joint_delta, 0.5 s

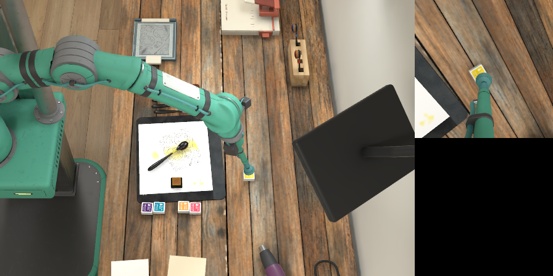R joints -88 38 24 62 -12 45 96, 87 747 49, 1 29 -96, 34 90 28, 40. Torso joints 519. Camera 954 586 1623, -53 2 -85, 1 100 2

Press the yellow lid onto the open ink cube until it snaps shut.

R495710358311395833401500
